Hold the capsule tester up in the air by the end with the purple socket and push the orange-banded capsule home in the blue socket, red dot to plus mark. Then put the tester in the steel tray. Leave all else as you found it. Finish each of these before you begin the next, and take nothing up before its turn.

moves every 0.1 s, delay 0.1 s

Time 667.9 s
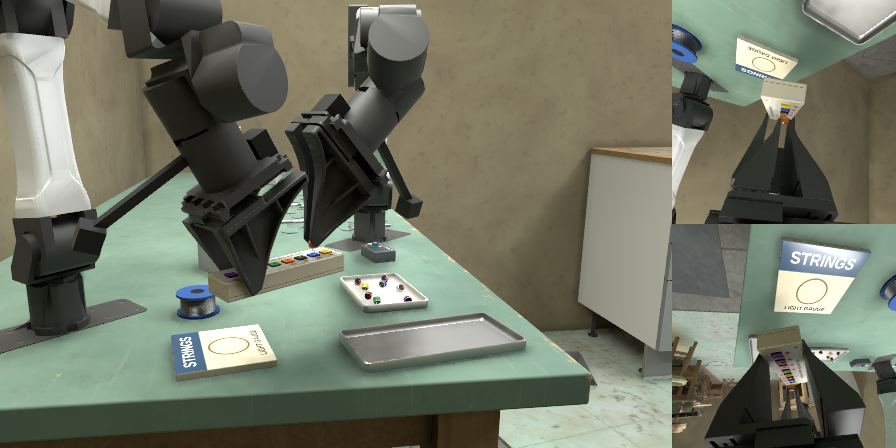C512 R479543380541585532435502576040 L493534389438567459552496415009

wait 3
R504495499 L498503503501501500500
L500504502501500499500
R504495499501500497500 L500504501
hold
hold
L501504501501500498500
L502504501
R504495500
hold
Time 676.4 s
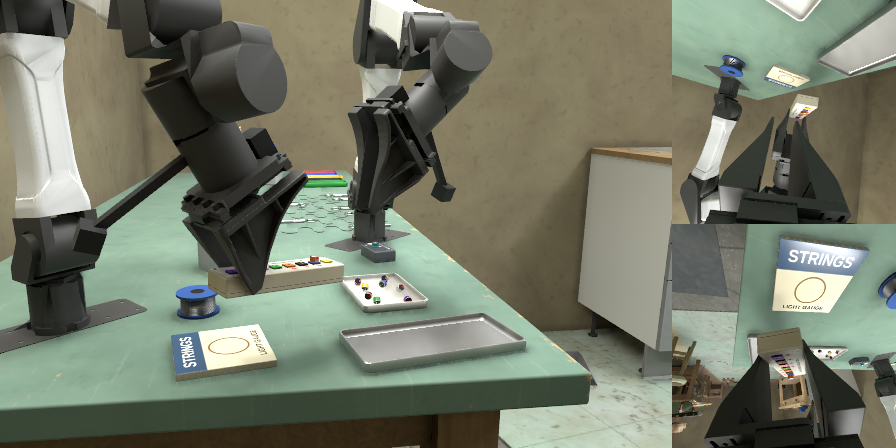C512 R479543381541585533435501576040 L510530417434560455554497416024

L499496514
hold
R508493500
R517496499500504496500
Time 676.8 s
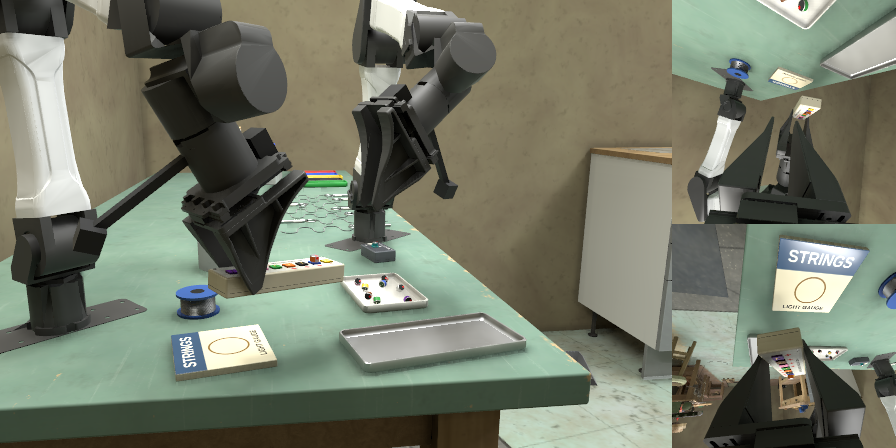C512 R479543381541585534435501576040 L510530419433560456553498416024

R530500499499509496500
R550502502499514495500
R570504507500518493500
R584507512501522493500
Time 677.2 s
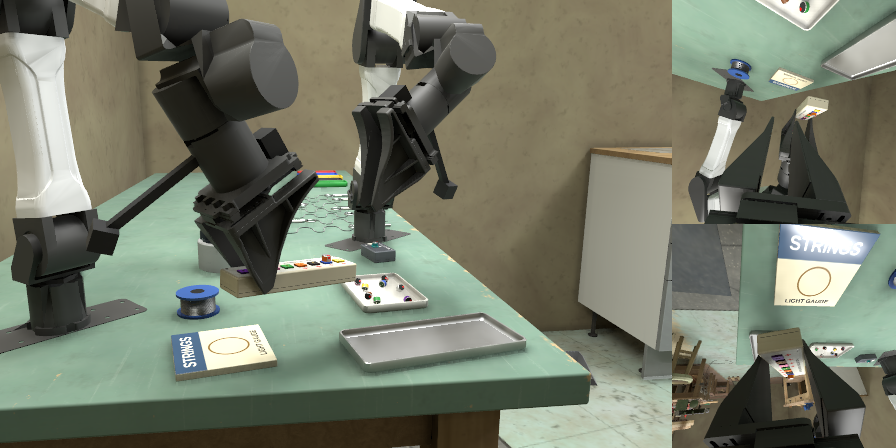C512 R485544383543584532439501579040 L510530419433560456553498415024

R593507514501525491500
R596509515502527489500
R592514516502526489500
R573523515503523492500
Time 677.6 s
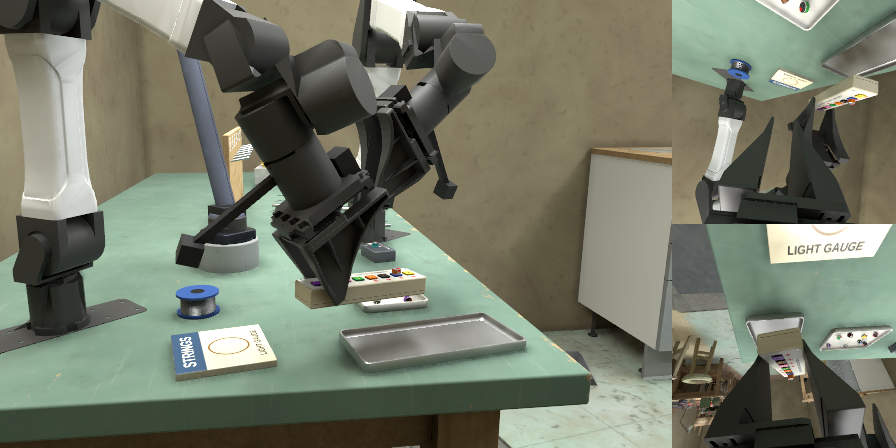C512 R505550389549583527452500588040 L510530419433560456553498415024

R551530512503518496500
R533524507502513498500
hold
hold
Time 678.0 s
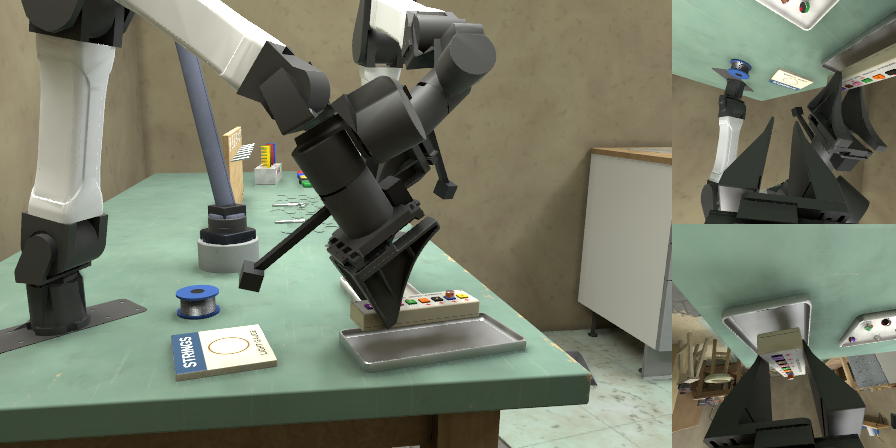C512 R515558393552582523463498593040 L510530419433560456553498415024

hold
R510509498499502497500
R511518498498501497500
R511523498
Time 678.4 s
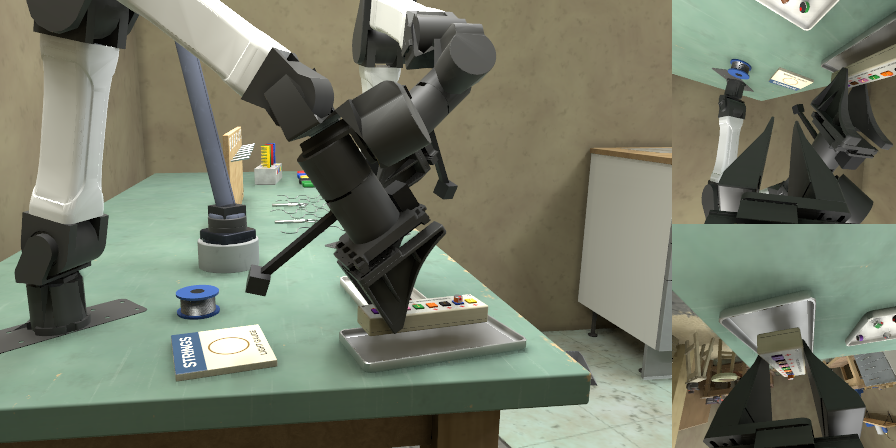C512 R516558392554581521465499594040 L510530419433560456553498415024

R510527499498500498500
R507525500
R507520501
R507515501
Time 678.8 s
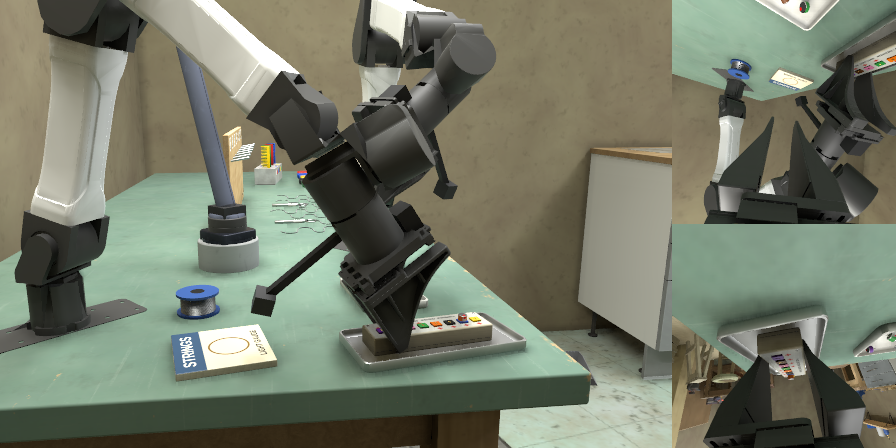C512 R518563392555581520465500594040 L510530419433560456553498415024

hold
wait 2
R501508501500500500500
R503502500500501499514
R504501500
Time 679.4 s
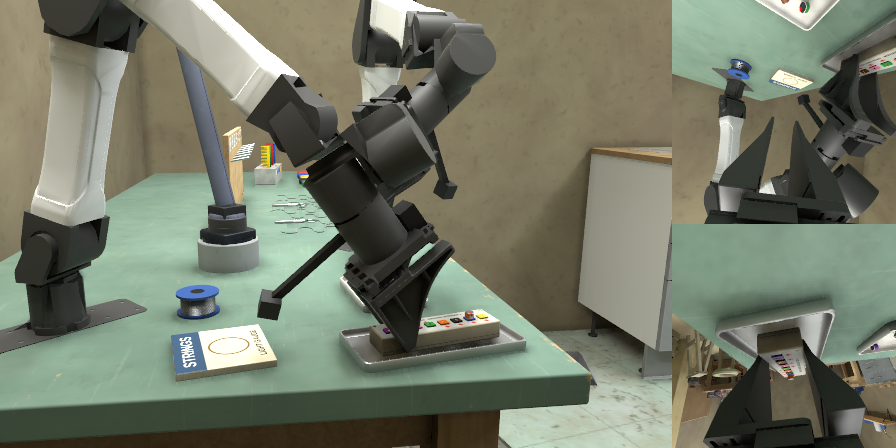C512 R519563391557580520465501594040 L510530419433560456553498416024

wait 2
R502500501
R501490501500500500500
R500478502
R497463500500500500503
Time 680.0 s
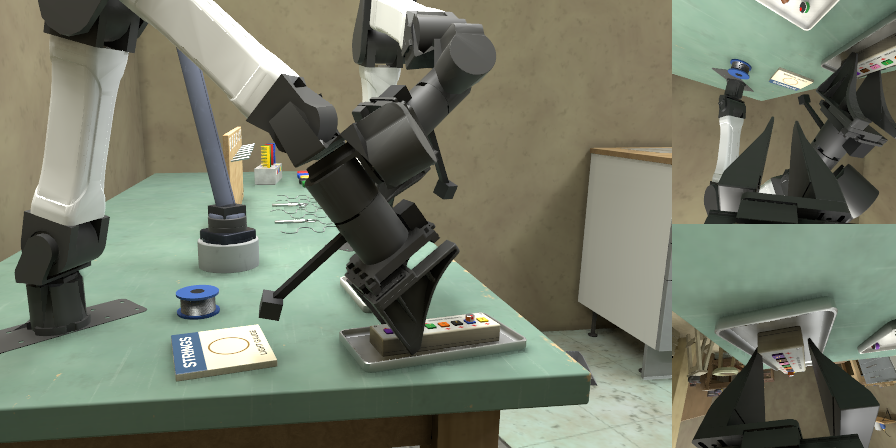C512 R519563391557580520466501594054 L510530419433560456553498416024

R494448497501500500500
R493435495501500498500
R490429494501500497500
R489437495501500497500
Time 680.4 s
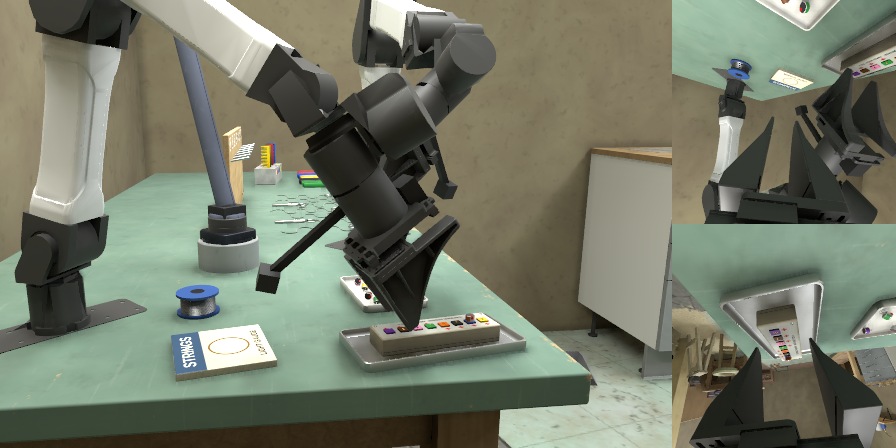C512 R519551390558579519466502594057 L510530419433560456553498416024

R488451496501499498500
R488468499
R491481501
hold
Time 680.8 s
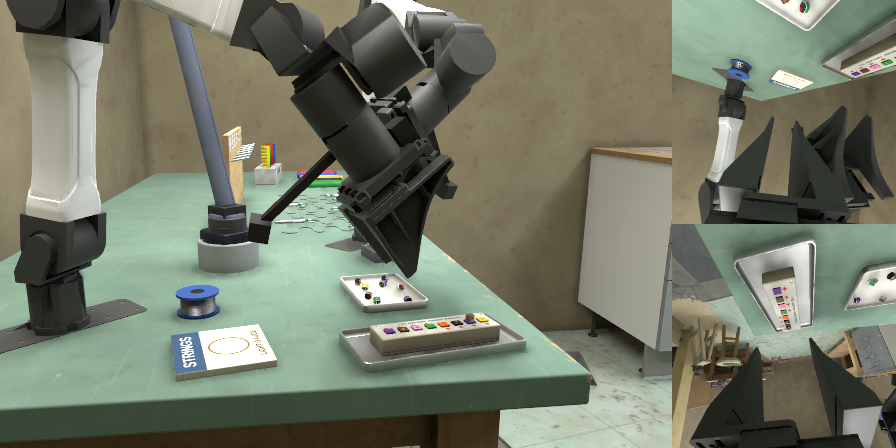C512 R517541389559578519467502594057 L510530419433560456553498416024

hold
R499488499500499498500
hold
hold
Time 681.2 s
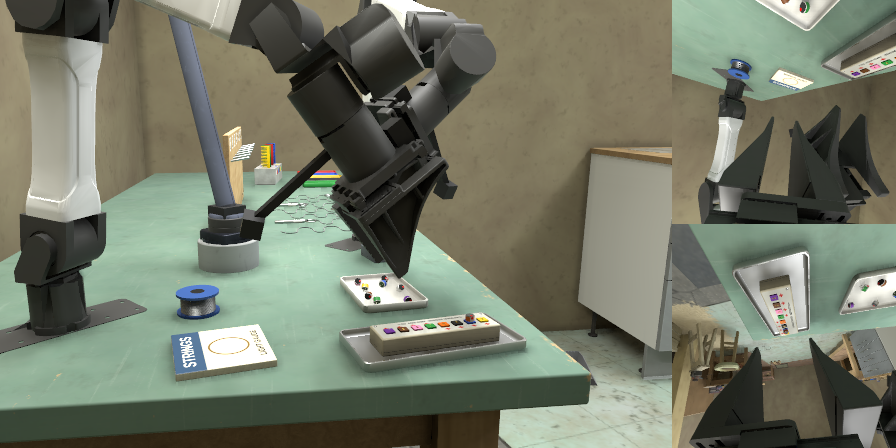C512 R515541390557580520466500594057 L510530419433560456553498416024

hold
hold
hold
hold
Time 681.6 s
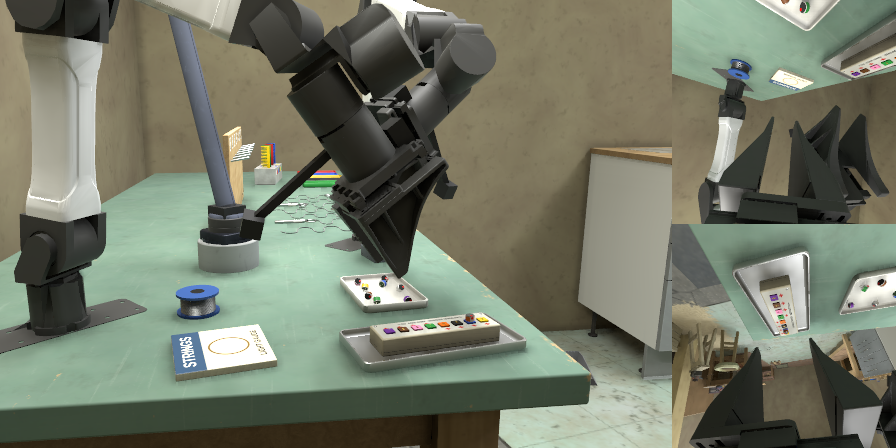C512 R515541390557580520466500594057 L510530419433560456553498416024

hold
hold
hold
hold
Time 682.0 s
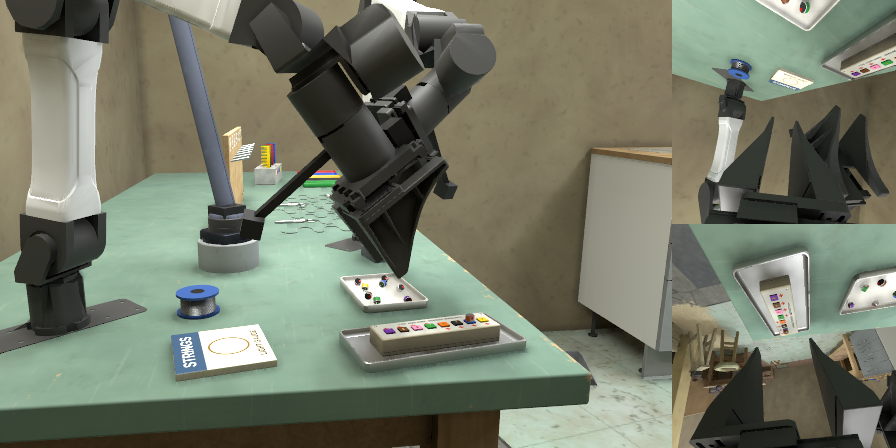C512 R515541390557580520466500594057 L510530419433560456553498416024

done
